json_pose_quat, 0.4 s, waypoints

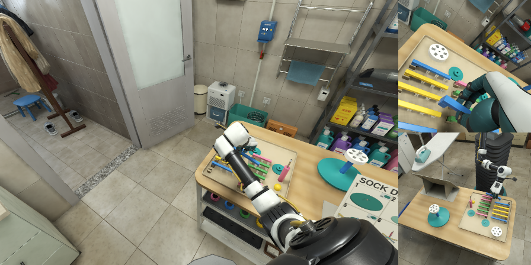R 444 -496 164, 0 0 -100, 27 -96 0, 6, tips 15 36 124, 25 57 125, 6 58 125, -10 42 56, -22 42 51. Base. Head -30 42. Camera 64 -47 790, 64 -37 -67, -50 -87 0
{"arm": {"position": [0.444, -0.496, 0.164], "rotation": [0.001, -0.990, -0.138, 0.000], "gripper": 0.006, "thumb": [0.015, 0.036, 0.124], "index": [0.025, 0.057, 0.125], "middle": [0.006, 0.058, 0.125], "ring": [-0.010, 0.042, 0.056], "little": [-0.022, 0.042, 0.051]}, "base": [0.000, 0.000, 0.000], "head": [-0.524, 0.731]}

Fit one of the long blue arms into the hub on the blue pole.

{"arm": {"position": [0.388, -0.628, 0.232], "rotation": [0.002, -1.000, -0.002, -0.002], "gripper": 0.000, "thumb": [0.018, 0.059, 0.115], "index": [0.022, 0.045, 0.120], "middle": [0.006, 0.047, 0.120], "ring": [-0.011, 0.043, 0.056], "little": [-0.021, 0.041, 0.052]}}
